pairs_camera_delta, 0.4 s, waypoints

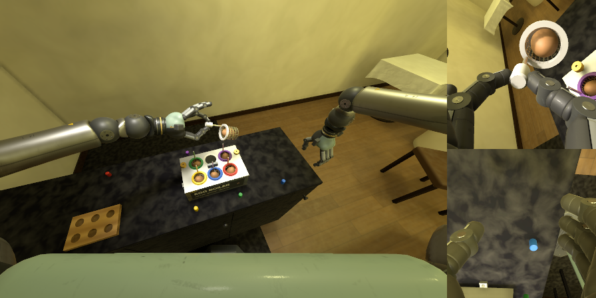R 429 28 723, 2 62 78, 42 71 -57, 77, tips 0 -49 145, 23 47 147, 0 46 147, -23 47 146. L -68 -93 573, 90 -9 43, -4 96 28, 11, tips 0 13 143, 23 -77 145, 0 -16 146, -23 -78 145. Base. Head 0 52. Camera 1614, 0 -62 -79

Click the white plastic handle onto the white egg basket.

R: position x=+0 y=+0 z=+0 grip=+1 thumb thumb_x=+0 thumb_y=-1 thumb_z=+0 index index_x=+0 index_y=+0 index_z=+0 middle middle_x=+0 middle_y=+1 middle_z=+0 ring ring_x=+0 ring_y=+0 ring_z=+0 | L: position x=+1 y=-4 z=+8 rotation rx=-8.5 ry=-19.8 rz=+15.6 grip=-11 thumb thumb_x=+0 thumb_y=-29 thumb_z=-18 index index_x=+0 index_y=+0 index_z=+0 middle middle_x=+0 middle_y=+48 middle_z=-35 ring ring_x=+0 ring_y=+0 ring_z=+0 | base forward=+0 left=+0 turn_left=+0.0 | head pan=-0.1 tilt=+0.0
